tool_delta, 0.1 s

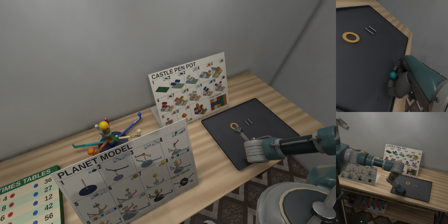R 385 706 321, -2 100 5, 90 0 44, 17, tips 17 25 106, 17 69 108, 6 43 74, -10 40 66, -22 39 60. Base. Head -24 50. Camera 707, 0 77 64, 100 0 0

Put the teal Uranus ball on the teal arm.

R500500500500500500495t500504500i500496500m500500500r500500500l500500500
